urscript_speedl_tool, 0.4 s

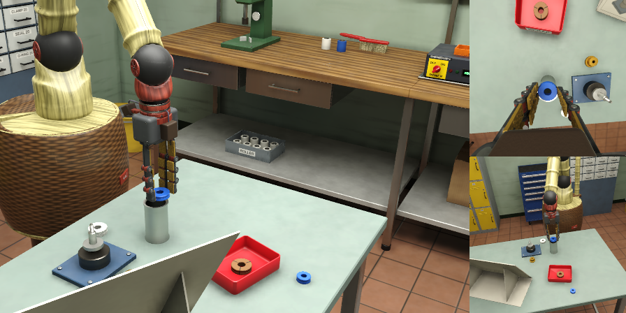R -154 567 1063, 1 100 0, -57 1 -82, 42. Camera 704, 1 42 91, 100 -2 0

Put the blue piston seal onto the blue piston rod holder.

speedl(in_tool([-0.062, 0.238, -0.035, 0.00, 0.00, 0.00]), a=5)
rq_move(192)
